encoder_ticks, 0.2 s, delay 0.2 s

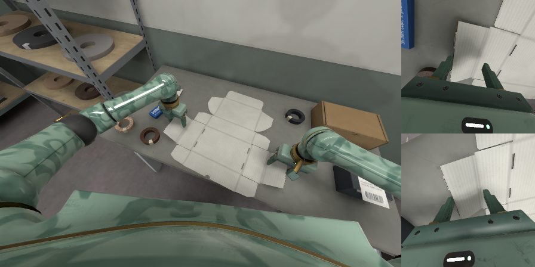R joints 29 65 -51 127 87 -99 -74, 325 -286 57, 2 5 -100, 37 93 5, 68. L joints 57 28 -63 85 94 -111 63, 498 157 58, -1 -5 -100, -36 -93 5, 68. Torso joints 344. Base. Head 6 59. Camera 130 7 585, 51 5 -86, 10 -99 0
2373,2782,1471,3494,3032,923,1210,68,2697,2366,1334,3019,3115,786,2765,68,344,0,0,2048,2114,2719

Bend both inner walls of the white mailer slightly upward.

2413,2755,1479,3514,3077,905,1239,66,2714,2357,1335,3059,3174,771,2815,66,343,0,0,2048,2116,2718
